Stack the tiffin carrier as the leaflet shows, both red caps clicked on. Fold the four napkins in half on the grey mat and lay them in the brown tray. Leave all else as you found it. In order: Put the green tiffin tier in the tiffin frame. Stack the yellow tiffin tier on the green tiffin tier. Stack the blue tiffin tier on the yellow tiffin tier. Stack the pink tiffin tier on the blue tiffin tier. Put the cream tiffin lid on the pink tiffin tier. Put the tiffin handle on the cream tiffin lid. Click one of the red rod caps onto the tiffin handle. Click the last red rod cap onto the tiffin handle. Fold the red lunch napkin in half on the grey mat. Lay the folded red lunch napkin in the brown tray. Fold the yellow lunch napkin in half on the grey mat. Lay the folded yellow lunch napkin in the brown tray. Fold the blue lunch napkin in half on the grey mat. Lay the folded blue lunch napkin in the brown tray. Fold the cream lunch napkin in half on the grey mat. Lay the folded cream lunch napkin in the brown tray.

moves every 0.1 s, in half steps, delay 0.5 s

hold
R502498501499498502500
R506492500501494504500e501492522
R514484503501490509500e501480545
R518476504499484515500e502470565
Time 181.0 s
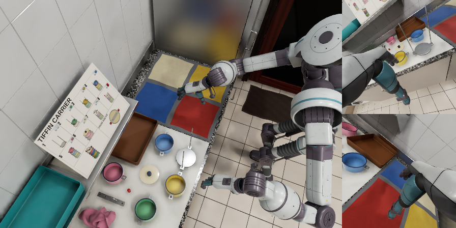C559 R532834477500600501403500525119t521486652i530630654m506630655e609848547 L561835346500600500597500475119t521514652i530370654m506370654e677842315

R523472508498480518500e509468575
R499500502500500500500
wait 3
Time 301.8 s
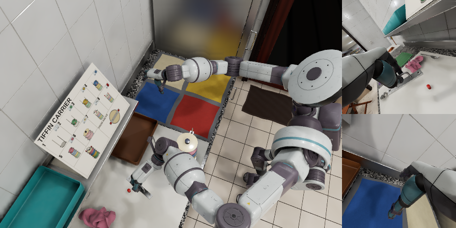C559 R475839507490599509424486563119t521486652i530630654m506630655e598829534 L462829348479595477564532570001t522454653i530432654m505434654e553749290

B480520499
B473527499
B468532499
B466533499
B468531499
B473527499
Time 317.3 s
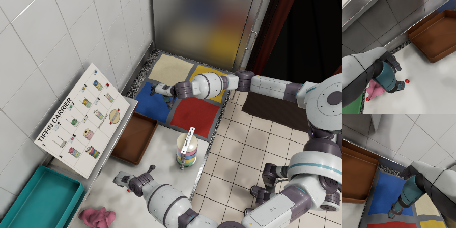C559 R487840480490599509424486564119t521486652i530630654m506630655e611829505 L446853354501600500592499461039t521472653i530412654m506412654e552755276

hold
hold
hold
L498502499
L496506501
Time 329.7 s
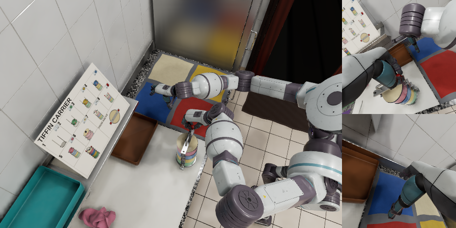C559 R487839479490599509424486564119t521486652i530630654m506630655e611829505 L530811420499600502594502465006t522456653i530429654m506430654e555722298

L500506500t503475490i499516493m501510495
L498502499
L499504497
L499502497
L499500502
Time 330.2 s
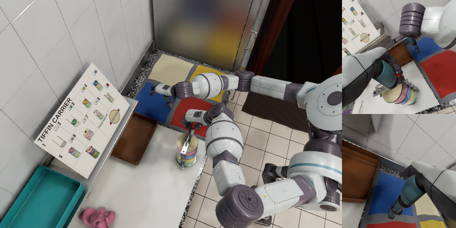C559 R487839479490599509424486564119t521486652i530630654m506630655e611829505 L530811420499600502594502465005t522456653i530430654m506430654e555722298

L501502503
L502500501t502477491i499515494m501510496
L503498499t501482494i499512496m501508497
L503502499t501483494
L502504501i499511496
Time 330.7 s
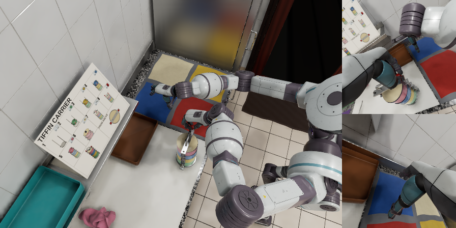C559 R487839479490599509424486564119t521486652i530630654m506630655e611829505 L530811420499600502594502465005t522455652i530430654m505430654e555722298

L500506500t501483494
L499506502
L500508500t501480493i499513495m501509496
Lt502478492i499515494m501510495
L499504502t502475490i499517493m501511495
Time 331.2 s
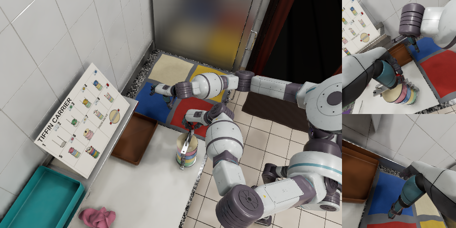C559 R487839479490599509424486564119t521486652i530630654m506630655e611829505 L530811420499600502594502465005t522455652i530429654m505430654e555722298

L499506502t501480493i500513495m501509496
L500510500t501482494i500512495
L500512500t502479492i500514494
L499512502498500499500t502476491i499515494m501510495
L500516500t502474490i499516494m501511495
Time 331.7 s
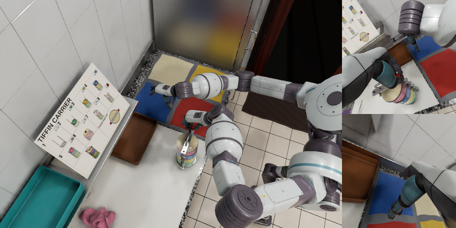C559 R487839479490599509424486564119t521486652i530630654m506630655e611829505 L530812419499600502594502465005t522456652i529429654m505430654e554722298

L498516499i499515494
L498518499
L498522499498500499500
hold
L499522497498500499500t503474490m501509497
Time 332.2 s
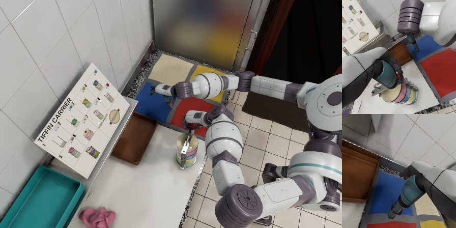C559 R487839479490599509424486563119t521486652i530630654m506630655e611829505 L530813420499600502594502465005t522456653i530431654m505430654e554722299

L499522497
L499524497498498499500
hold
L496502501500500500500
L496502501501502498500
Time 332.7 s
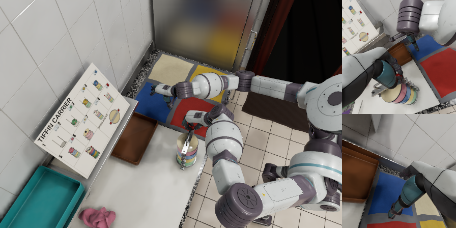C559 R488839479489599509424486564119t521486652i530630654m506630655e611829505 L530814420498600501594502465004t522455652i531431653m505430654e554722299

R497502501
hold
hold
hold
L497504501
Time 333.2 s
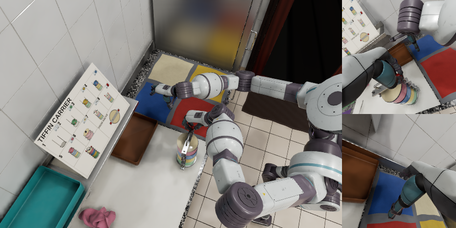C559 R488840479490599509424486564119t521486652i530630654m506630655e611829505 L530813420497600501594503465005t522455652i531431654m505430655e554722300

hold
L500502500
L500500500
hold
hold
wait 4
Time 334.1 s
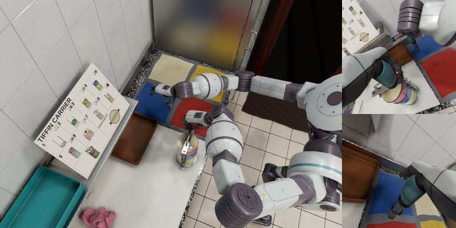C559 R487840479490599509424486564119t521486652i530630654m506630655e611829505 L530813420498600501594503465005t522455652i531431654m505430655e554722299

hold
L499498502
hold
L499496502
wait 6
Lt501487496i499508497m501505498
L499498502t500499500i500501500m500501500
Lt500501500i500499500m500499500
L500500500
Lt500500499i500499499m500499499
Li500499500m500499500
Lt500504500i500495500m500494500
Lt500509500i499489501m500488500
Lt499513500i499485500m501485499
Lt499508501i499490501m501491500
Li500496500m500497500
hold
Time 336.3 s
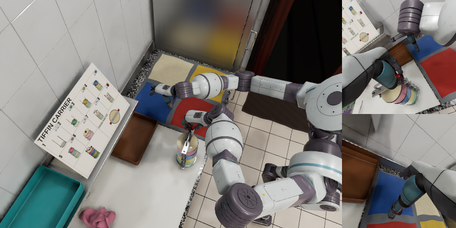C559 R487840480490599509424486564119t521486652i530630654m506630655e611829505 L530813420498600501593502465010t522458653i531428654m505428655e554722299

Lt500499500i500501500
hold
hold
L500486500t500502500i500498500m500498500
L500470500
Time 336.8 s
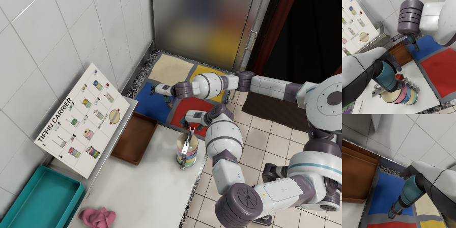C559 R487840480490599509424486564119t521486652i530630654m506630655e611829505 L530813420498600501593502465035t521470654i530415654m506414654e554722299

L500448500
L499438497e519478488
L491430484e523484472
L481438465500498500500e524494456
L464460440500496500500e524510439
L455484424e522528427
L449498416499496497500e521536423
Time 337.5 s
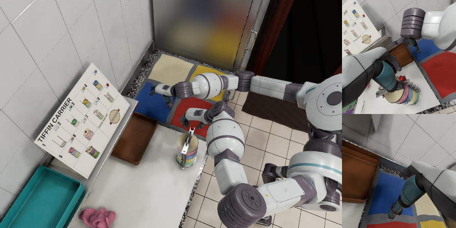C559 R487840480490599509424486564119t521486652i530630654m506630655e611829505 L530806420498600501594503465038t521471654i530413655m505412654e556719298

L449502416499496497500e522538425
L449500418498496499500e523540430
L451500419500496500500
L451498419500496500500
L449498418498496499500
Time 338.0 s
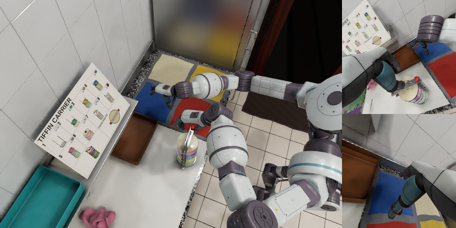C559 R487840480490599509424486563119t521486652i530630654m506630655e611829505 L522795407498600501594503466038t521471654i530413655m505412654e562719285

L449500416498496499500
L449500418498496499500e523546447
L449502418500496500500e524546451
L448504420500496500500e524540457
L445508421500496500500e522536463
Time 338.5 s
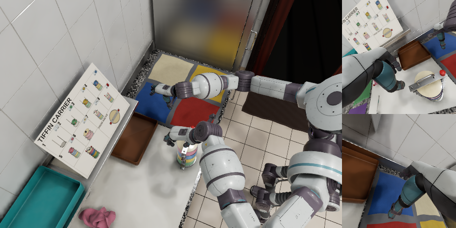C559 R487840480490599509424486564119t521486652i530630654m506630655e611829505 L510795386499600501595501470038t521471654i530413655m505412654e569730267

L442512424498496499500e515536471
L438522429498496499500
L436530435
L432534442499496502500
L431538443499496502500
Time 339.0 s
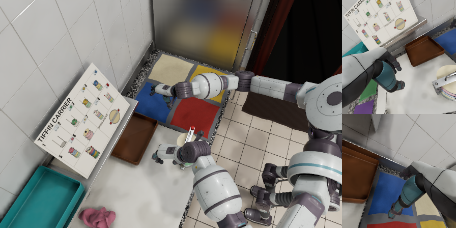C559 R487840479490599509424486563119t521486652i530630654m506630655e611829505 L497796365500600501596500473038t521471654i530413655m505412654e575740254

L432542446499496502500
L432544448500496500500
L430542447499496502500
L430542447499496502500
L432544448499496502500e487518506
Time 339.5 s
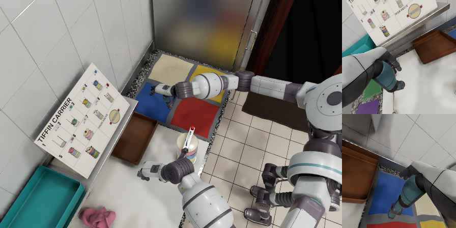C559 R487840480490599509424486564119t521486652i530630654m506630655e611829505 L481802347500600500597500476038t521471654i530413655m505412654e578748249

L432544448502496501500e483514511
L430544445502496501500e483512513
L430542445499496502500e479508518
L432542448499496502500
L431542450499496502500
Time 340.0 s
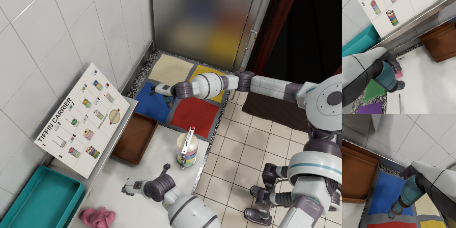C559 R487840480490599509424486564119t521486652i530630654m506630655e611829505 L463813333500600500598500479038t521471654i530413655m505412654e575750250

L432544448499496502500
L430544447499496502500
L430542447499496502500
L430542447499496502500
L432544448499496502500
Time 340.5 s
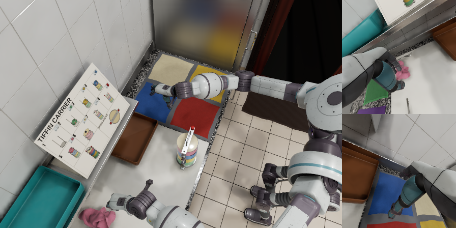C559 R487840479490599509424486563119t521486652i530630654m506630655e611829505 L446824319501600500598499482038t521471654i530413655m505412654e570753254

L432546448499494502500
L437554452
L445566459
L461580473
L476588485
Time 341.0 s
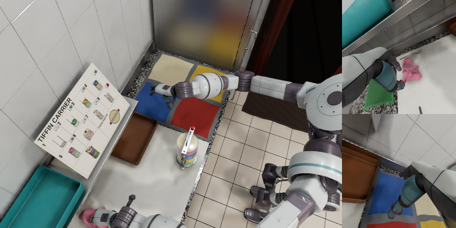C559 R487840480490599509424486564119t521486652i530630654m506630655e611829505 L429835306501600500599499485038t521471654i530413655m505412654e561756263

L489586494
L496576499
L500558500
L502542501502498501500
L500522500
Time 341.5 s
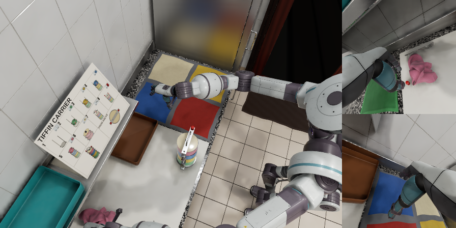C559 R487840480490599509424486564119t521486652i530630654m506630655e611829505 L416851295501600500599499488038t521471654i530413655m505412654e551767275

hold
hold
hold
L500502500
L500508500
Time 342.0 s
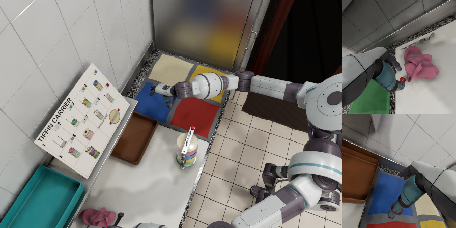C559 R487840480490599509424486564119t521486652i530630654m506630655e611829505 L415867295500600500599500488038t521471654i530413655m505412654e548776279

L501512498
L501514498
L500512500
L502512501
L502512501
L503512499
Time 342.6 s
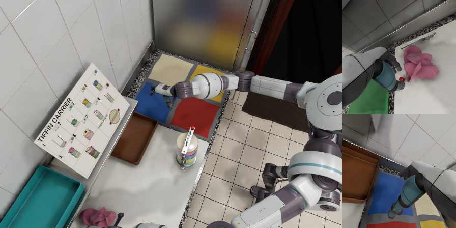C559 R487840480490599509424486564119t521486652i530630654m506630655e611829505 L415868295500600500599500488038t521471654i530413655m505412654e548777279

L500512500e495500507
L501512498e495498507
L500512500498502499500
L500512500
hold
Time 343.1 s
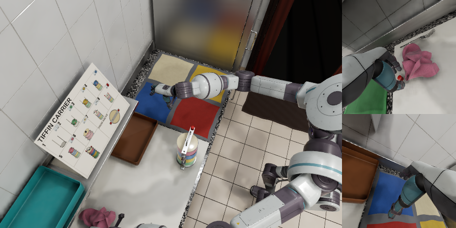C559 R487840480490599509424486564119t521486652i530630654m506630655e611829505 L415871295500600500599500488038t521471654i530413655m505412654e548779279

hold
hold
hold
Lt500497500i500501500m500501500
Lt500494500i500505500m500505500
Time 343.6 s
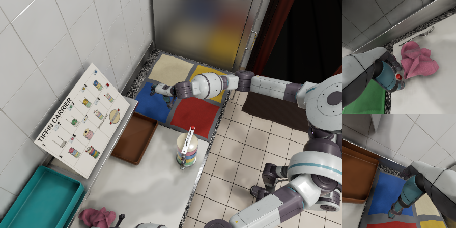C559 R487840480490599509424486564119t521486652i530630654m506630655e611829505 L415874294500600499599500488038t521471654i530413655m505412654e547780281

Lt500494500
Lt500494500i500505500m500505500
Lt500495500i500505500m500505500
Lt500495500i500505500m500505500
Lt500495500i500505500m500505500
Lt500495500i500505500m500505500
Lt500495500i500505500m500505500
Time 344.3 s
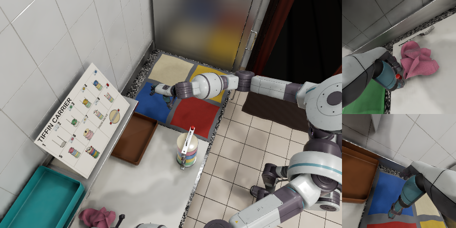C559 R487840480490599509424486564119t521486652i530630654m506630655e611829505 L415875294500600499599500488028t521466654i530417655m505417654e547780281

Lt500495500i500505500m500505500
Lt500495500i500506500m500505500
Lt500500499i500506500m501500500
Lt500495498i500502499m501502499
Lt501487496i499505497m501504498
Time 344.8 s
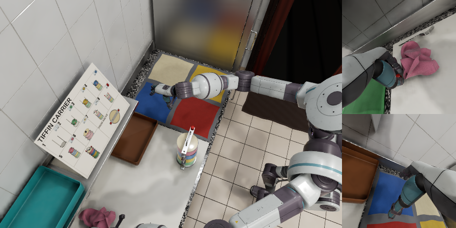C559 R487840480490599509424486564119t521486652i530630654m506630655e611829505 L415874294500600499599500488014t521458654i530425655m505424655e547780281

Lt501484495i499506497m500505498
hold
Lt501487496i500508497m500506497
hold
hold
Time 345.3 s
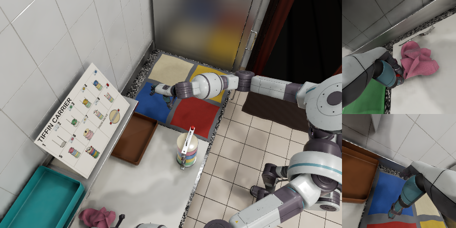C559 R487840480490599509424486564119t521486652i530630654m506630655e611829505 L415874294500600499599500488009t521457653i530429655m506426655e547780281

hold
L500488500
L500472500
L500450500
L502434501
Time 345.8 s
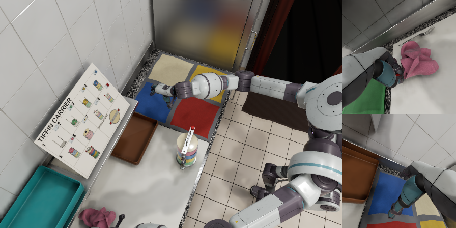C559 R487840480490599509424486564119t521486652i530630654m506630655e611829505 L415875294500600499599500488006t522454653i530430654m506426655e547780281

L508420503
L514414507
L527418518
L544426533500502500500
L557442544500504500500
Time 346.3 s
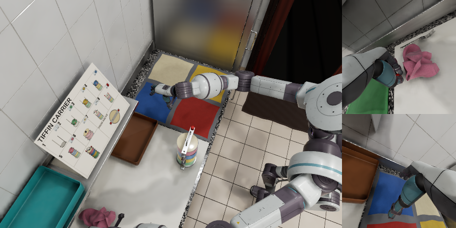C559 R487840480490599509424486564119t521486652i530630654m506630655e611829505 L415868294500600499599500488006t522454653i530430654m505426655e548777280

L565452551500506500500t501486495m501507497
L567458551501506498500t501484495i499508497m501508497
L567458551501506498500t501482494i499509497
L567458551
L568458554501504498500
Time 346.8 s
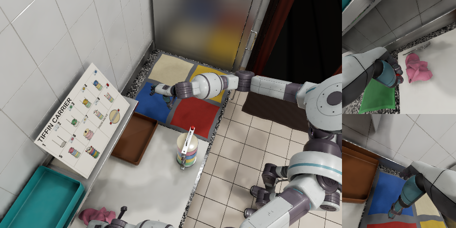C559 R487840480490599509424486564119t521486652i530630654m506630655e611829505 L422848299499600499599501487006t522454653i530430654m505426655e554763272

L568456554501506498500t501483494m500509496
L568458552501506498500
L567458551501504498500
L566458553501504498500e526496475
L566458553501506498500
